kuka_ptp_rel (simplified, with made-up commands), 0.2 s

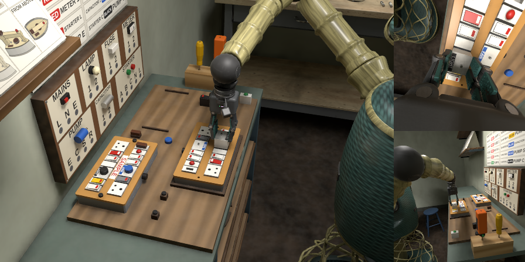R joints 127 36 67 123 -65 -75 -14, 567 -49 113, 0 1 -100, 100 2 0, 43. Torso joints 469. Camera 329 1011 965, 23 -75 -62, -96 -29 -1

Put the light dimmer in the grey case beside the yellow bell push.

PTP_REL {A1 -0.18, A2 -0.10, A3 -0.25, A4 0.14, A5 -0.31, A6 0.35, A7 0.16}
GRIP(30.5)
